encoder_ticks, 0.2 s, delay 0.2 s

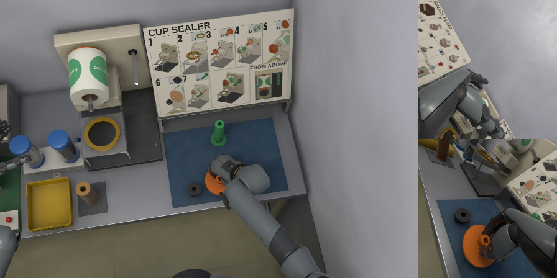R joints -39 60 5 117 61 -35 -10, 370 -449 825, 0 0 -100, 96 28 0, 20, tips 17 26 123, 25 64 125, 6 61 124, -13 40 65. L joints 12 29 -31 125 2 -24 129, 562 8 1204, 28 -95 16, -96 -27 9, 96, tips 17 13 122, 29 -106 123, 6 -107 125, -18 -107 121. Torso joints 718. Base. Camera 15 -227 2228, 32 -16 -93, -44 -90 1
1608,2733,2106,3381,2744,1648,1930,20,17,26,123,25,64,125,6,61,124,-13,40,65,2183,2382,1695,3475,2071,1771,3517,96,17,13,122,29,-106,123,6,-107,125,-18,-107,121,718,0,0,2048

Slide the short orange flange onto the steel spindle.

1596,2721,2125,3424,2701,1668,1931,5,18,38,121,24,57,123,6,56,122,-13,41,60,2182,2383,1696,3476,2071,1771,3517,96,17,13,122,29,-106,124,6,-107,125,-18,-107,121,718,0,0,2048
